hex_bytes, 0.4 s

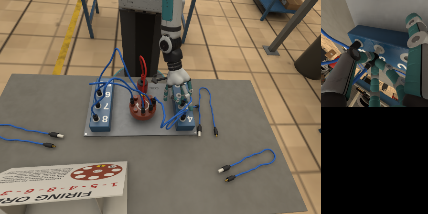R 173 638 452, 33 80 -50, 81 4 58, 10, tips 0 -14 145, 89 -29 145, 5 7 144, -8 14 147, -89 -29 145. Base. Camera 1537, 10 84 54, 99 -12 0

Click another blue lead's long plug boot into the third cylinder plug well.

800800800800800800FF5800800800800800800800800800800800800800800800800800800
